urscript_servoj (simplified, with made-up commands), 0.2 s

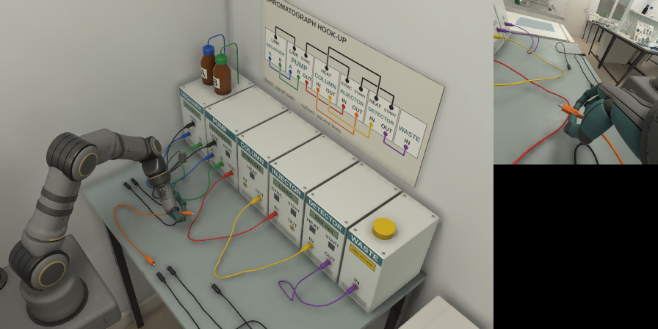R joints -11 30 14 104 137 -75 6, 456 31 60, 42 -21 -89, -61 -78 -11, 2, tips 15 28 90, 16 49 92, 6 38 53. Torso joints 535. Base. Camera 20 -854 1163, 44 59 -68, 79 -61 -1
servoj([-0.1962, 0.5186, 0.2442, 1.8144, 2.3935, -1.3018, 0.0974])
rq_move(248)
set_thumb([0.015, 0.028, 0.090])
set_index([0.016, 0.049, 0.092])
set_middle([0.006, 0.038, 0.053])
set_torso([0.535])
set_base([0.000, 0.000, 0.0000])

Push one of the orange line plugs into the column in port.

servoj([-0.1688, 0.6112, 0.2340, 1.6688, 2.2543, -1.2043, -0.0903])
rq_move(255)
set_thumb([0.017, 0.040, 0.084])
set_index([0.018, 0.037, 0.085])
